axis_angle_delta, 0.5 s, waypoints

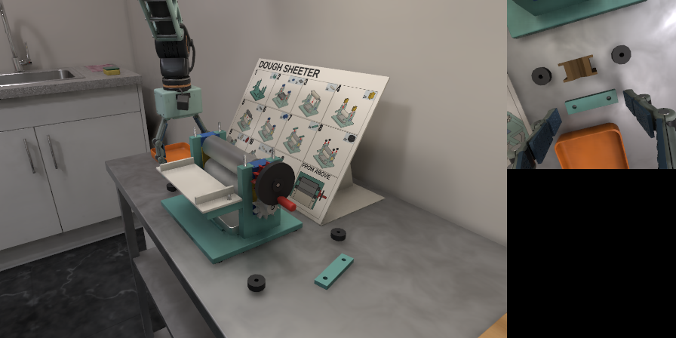R 475 397 840, 0 1 -100, -100 -2 0, 97. Base. Camera 186 -389 1171, 49 78 -40, 84 -54 -2

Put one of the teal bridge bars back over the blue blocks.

position: 0.0 0.0 -1.9; rotation: 0.01 0.01 -1.00 0.5
base: 0.0 0.0 0.0
